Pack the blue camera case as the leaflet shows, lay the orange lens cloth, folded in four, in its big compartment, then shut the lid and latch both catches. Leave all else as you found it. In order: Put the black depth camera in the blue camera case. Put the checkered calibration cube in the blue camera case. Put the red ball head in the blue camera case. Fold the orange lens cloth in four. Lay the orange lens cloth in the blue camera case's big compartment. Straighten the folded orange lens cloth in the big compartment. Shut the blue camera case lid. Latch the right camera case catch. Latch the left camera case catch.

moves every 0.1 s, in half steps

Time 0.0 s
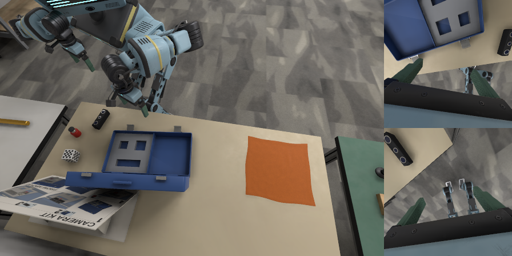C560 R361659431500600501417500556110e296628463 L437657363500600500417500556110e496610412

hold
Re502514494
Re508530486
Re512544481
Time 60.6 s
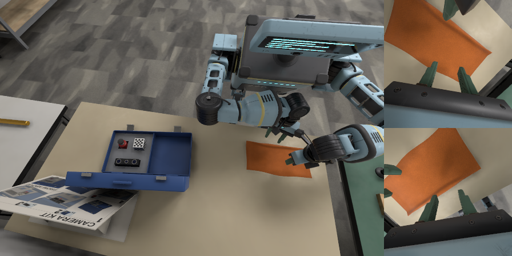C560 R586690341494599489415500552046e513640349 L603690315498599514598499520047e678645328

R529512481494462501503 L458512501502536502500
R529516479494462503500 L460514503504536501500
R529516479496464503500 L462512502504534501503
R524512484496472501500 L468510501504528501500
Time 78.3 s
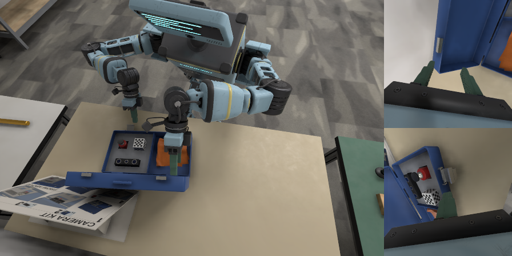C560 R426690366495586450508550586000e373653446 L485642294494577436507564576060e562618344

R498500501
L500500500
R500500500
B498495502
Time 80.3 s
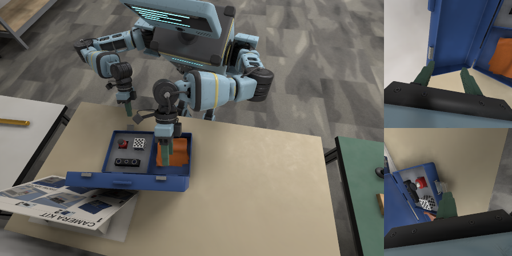C560 R417690376497586450504550586000e361653453 L478642302496577436504564577060e552618358

L475502439
L479500444
L483498455
L491500476498500501500
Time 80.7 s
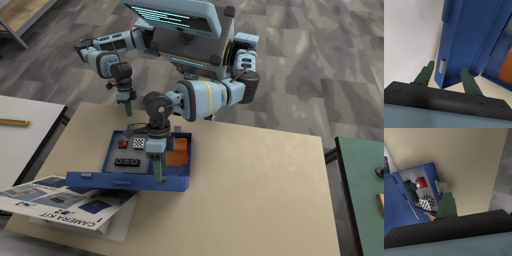C560 R417690376497586450504550586000e361653453 L473643289497577436504564577060e542621358

L497500493
hold
hold
L501498504500500500489
L503494507502500499463
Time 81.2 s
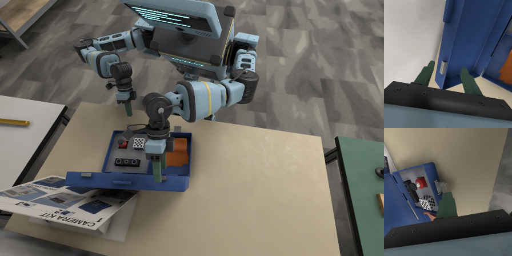C560 R417690376497586450504550586000e361653453 L473642289496577436504564577052e541621358

L506490515504500500500
L507490519506500500462
L510494520508498499500
L512506526511498500500e515492501
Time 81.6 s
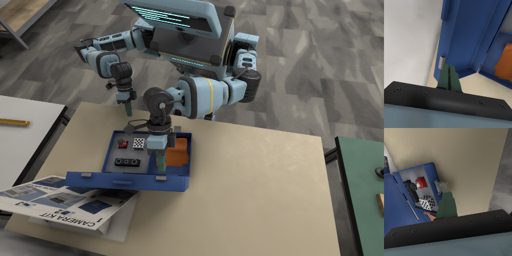C560 R417690376497586450504550586000e361653453 L474641293497579439504561579000e542620359

L518538542519500499500e531504493
L525570561527500498500e541520485
L528588569532500499500e546534481
L528592569533500498500e542538482
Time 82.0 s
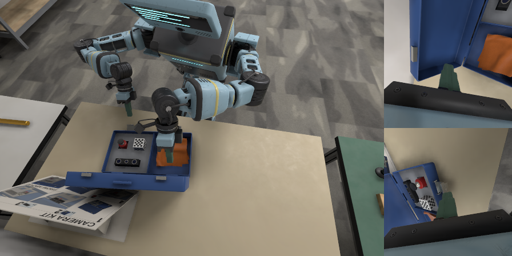C560 R417690376497586450504550586000e361653453 L478651303497587451504549587000e551623356

L527592567533500498500e541540485
L526594565532500499500e539544485
L524596559532500499500e531548486
L520600552533500498500e526554488
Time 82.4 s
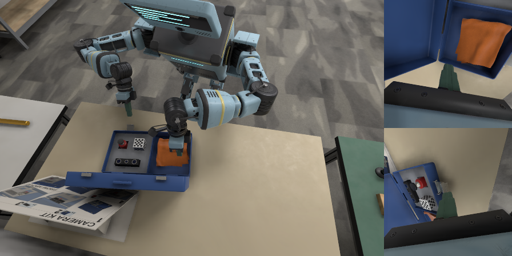C560 R417690376497586450504550586000e361653453 L484671317498596472505528596000e559632353

L514604542533500498500e515558490
L510602533532500499500e507558491
L509592524523500500500e506550493
L506574515515500499500
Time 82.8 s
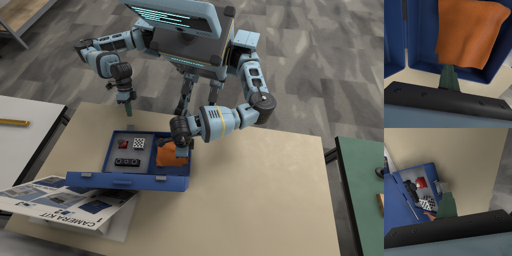C560 R417690376497586450504550586000e361653453 L488695325500600497505503600000e561644351

L503550507
L501532502
L500514500
hold
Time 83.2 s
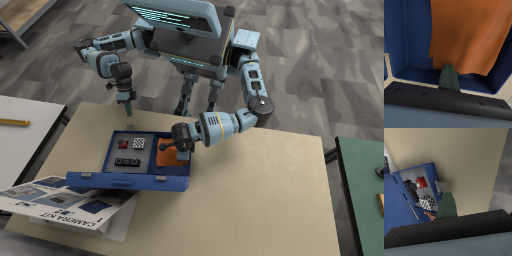C560 R417690376497586450504550586000e361653453 L488702326500600500505500600000e561649350

hold
hold
L500502500
L500504500
L500506500
